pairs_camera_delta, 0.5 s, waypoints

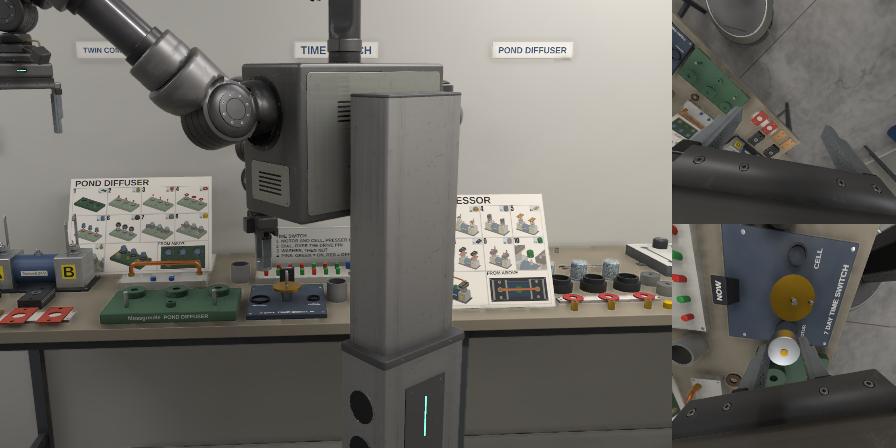R -183 91 1641, 1 97 23, 41 21 -89, 41. L -585 -179 1220, 0 97 23, -76 15 -63, 110. Base. Camera 587, 0 -97 -23

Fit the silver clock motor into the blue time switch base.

R: position x=-10 y=+68 z=+8 rotation rx=-0.1 ry=-0.7 rz=+0.3 grip=-10 | L: position x=+1 y=-2 z=+0 | base forward=+0 left=+0 turn_left=+0.0
